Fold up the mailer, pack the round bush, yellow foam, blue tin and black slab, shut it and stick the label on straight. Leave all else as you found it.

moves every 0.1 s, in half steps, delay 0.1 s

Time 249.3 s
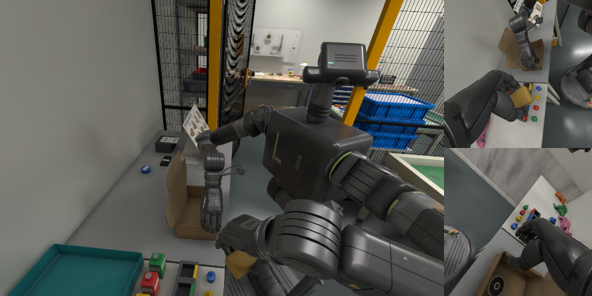C529 R500648377500600500502500400053t515513624i521581626m504580625r487581622l472583609e486617477 L515599315500600500554500416041t516482624i521427625m503427625r488428622l473409609e596561266

E390505
E365506
E347507
E335507
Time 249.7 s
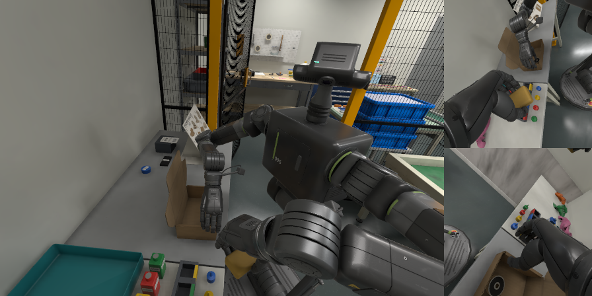C529 R500648377500600500502500400053t515513624i521581626m504580625r487581622l472583609e486617477 L515599315500600500554500416041t516482624i521427625m503427625r488428622l473409609e596561266

E332507
E337507
E351506
E374505
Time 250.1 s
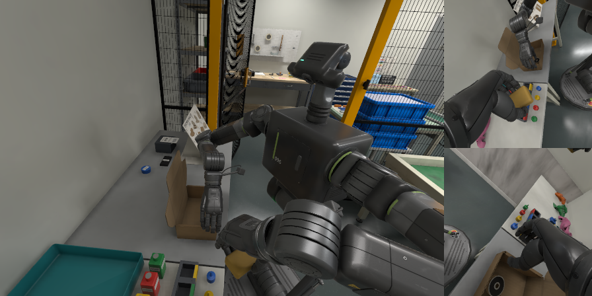C529 R500648377500600500502500400053t515513624i521581626m504580625r487581622l472583609e486617477 L515599315500600500554500416041t516482624i521427625m503427625r488428622l473409609e596561266

E402504
E434503
hold
hold
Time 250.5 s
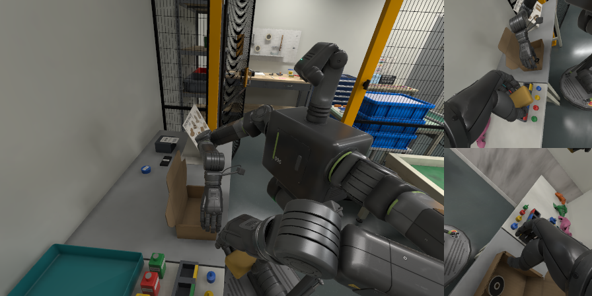C529 R500648377500600500502500400053t515513624i521581626m504580625r487581622l472583609e486617477 L515599315500600500554500416041t516482624i521427625m503427625r488428622l473409609e596561266

hold
hold
hold
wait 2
R493496544500492500500
